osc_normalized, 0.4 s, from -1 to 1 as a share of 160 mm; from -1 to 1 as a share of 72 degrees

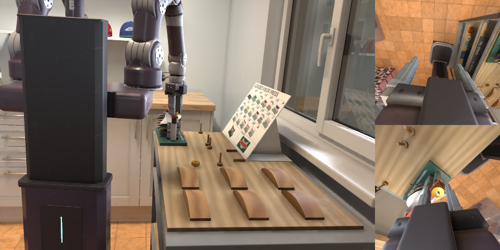R 348 -290 162, 1 0 -100, -86 51 -1, 39. L 393 130 289, 0 0 -100, 0 -100 0, 94. Base. Camera -1091 -337 455, 97 -1 -24, 1 -100 6

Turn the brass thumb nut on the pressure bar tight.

[0.001, 0.003, -0.002, -0.001, -0.001, 0.715, 0.17, 0.000, 0.000, 0.000, 0.000, 0.000, 0.000, -1.00, 0.000, 0.000, 0.000]
